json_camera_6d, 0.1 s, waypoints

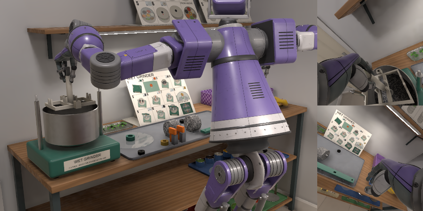R 535 -157 1824, 1 97 26, -50 -22 84, 16, tips 15 31 124, 23 62 126, 7 62 125, -10 40 66. L -361 -107 1417, 0 97 26, 80 15 -58, 16, tips 14 -30 124, 24 -61 126, 6 -61 125, -10 -44 56. Base. Camera 610, 0 -97 -26
{"right": {"position": [0.535, -0.157, 1.824], "rotation": [-0.865, 0.135, -0.484, -0.502, -0.218, 0.837], "gripper": 0.016, "thumb": [0.015, 0.031, 0.124], "index": [0.023, 0.062, 0.126], "middle": [0.007, 0.062, 0.125], "ring": [-0.010, 0.040, 0.066]}, "left": {"position": [-0.361, -0.107, 1.417], "rotation": [0.595, -0.206, 0.777, 0.804, 0.151, -0.576], "gripper": 0.016, "thumb": [0.014, -0.030, 0.124], "index": [0.024, -0.061, 0.126], "middle": [0.006, -0.061, 0.125], "ring": [-0.010, -0.044, 0.056]}, "base": [0.000, 0.000, 0.000]}

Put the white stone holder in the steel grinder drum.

{"right": {"position": [0.536, -0.156, 1.824], "rotation": [-0.861, 0.135, -0.491, -0.509, -0.218, 0.833], "gripper": 0.016, "thumb": [0.015, 0.031, 0.124], "index": [0.023, 0.062, 0.125], "middle": [0.007, 0.062, 0.125], "ring": [-0.010, 0.040, 0.066]}, "left": {"position": [-0.361, -0.098, 1.419], "rotation": [0.599, -0.206, 0.774, 0.801, 0.156, -0.578], "gripper": 0.001, "thumb": [0.015, -0.046, 0.119], "index": [0.022, -0.052, 0.122], "middle": [0.006, -0.053, 0.122], "ring": [-0.010, -0.044, 0.056]}, "base": [0.000, 0.000, 0.000]}
